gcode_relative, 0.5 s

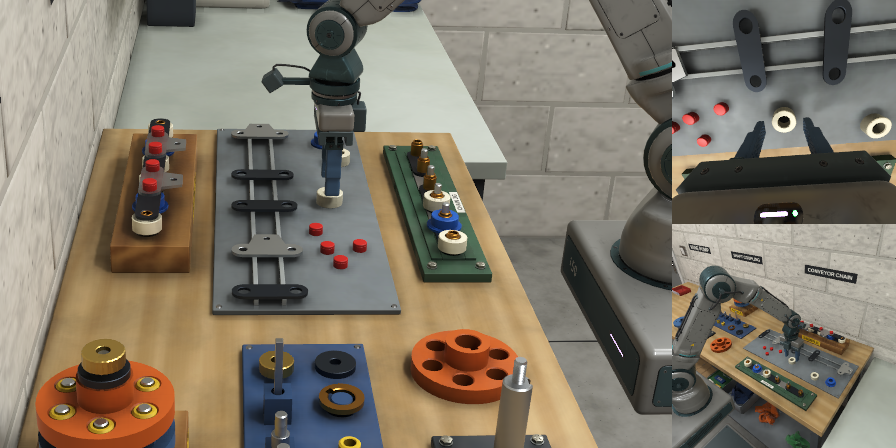R 500 -208 40, 0 0 -100, 0 -100 0, 54. Base. Camera 643 1259 698, -9 -89 -44, -100 8 5

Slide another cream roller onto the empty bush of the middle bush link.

G91 G1 X0.0 Y0.7 Z-18.3
